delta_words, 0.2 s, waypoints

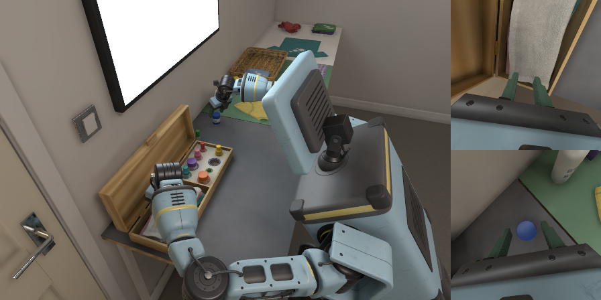R -62 835 1299, -28 91 32, 77 1 64, 61. L -217 783 607, -23 97 9, 91 24 -33, 31. Base. Camera 899, -1 64 77, 100 2 0

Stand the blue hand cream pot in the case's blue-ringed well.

R left 1 down 15 L right 0 B500500500
